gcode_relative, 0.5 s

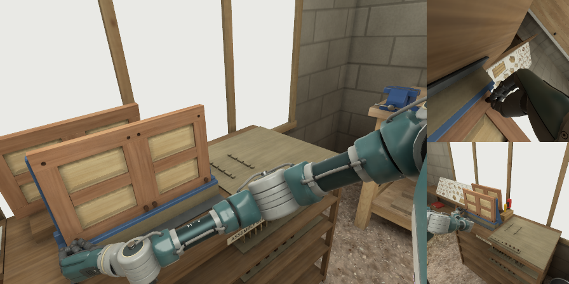R 734 134 93, 95 -32 -1, 30 89 -34, 0, tips 15 40 125, 24 51 125, 7 51 126, -10 40 66, -21 39 59. Base. Camera 174 297 567, 53 -73 -43, -83 -55 -8

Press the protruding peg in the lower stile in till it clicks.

G91 G1 X14.6 Y-6.9 Z1.7
M100 (thumb) 0.0 3.7 0.0
M100 (index) -0.8 -1.7 -0.8
M100 (middle) -0.1 -1.4 -0.2
M100 (ring) 0.1 0.0 -5.6
M100 (little) 0.4 1.0 -4.1
M100 (base) -0.5 0.1 0.1
